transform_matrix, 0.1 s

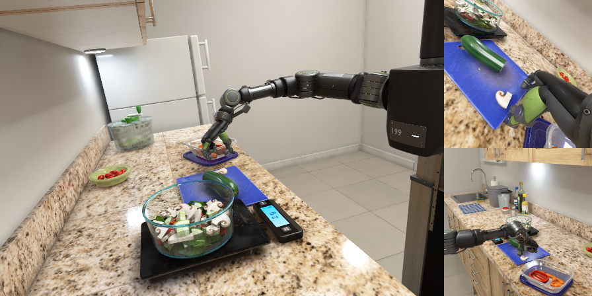R 564 -314 54, -7 19 -98, 96 27 -2, 31, tips 18 19 99, 19 82 97, 6 50 70, -12 46 63, -26 44 58. Camera 739 549 364, -21 -93 -30, -96 25 -12
matrix: -0.264 0.962 -0.071 0.564 0.943 0.273 0.188 -0.314 0.201 -0.017 -0.980 0.054; gripper: 0.031; thumb: 0.018 0.019 0.099; index: 0.019 0.082 0.097; middle: 0.006 0.050 0.070; ring: -0.012 0.046 0.063; little: -0.026 0.044 0.058

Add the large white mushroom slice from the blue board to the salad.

matrix: -0.264 0.962 -0.071 0.564 0.943 0.273 0.189 -0.311 0.201 -0.017 -0.980 0.050; gripper: 0.032; thumb: 0.019 0.019 0.098
